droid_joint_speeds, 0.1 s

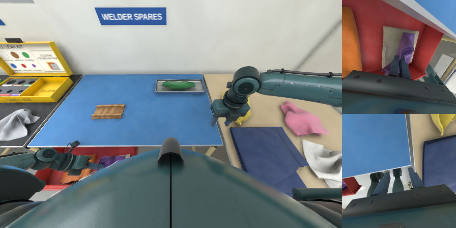R joints 88 56 -97 124 84 -84 67, 370 -205 937, 0 0 -100, 3 -100 0, 50. L joints 28 85 -84 103 127 -32 -21, 247 346 737, 6 -56 -82, 0 -83 56, 5. Torso joints 414. Base. Head 0 52. Camera 105 0 1335, 62 0 -78, 0 -100 0

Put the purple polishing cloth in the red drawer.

[0.00, 0.00, 0.00, 0.00, 0.00, 0.00, 0.00, 0.54, 0.00, 0.04, -0.04, 0.09, -0.31, 0.19, 0.22, 0.96, 0.000, 0.000, 0.000, 0.00, 0.00, 0.00]
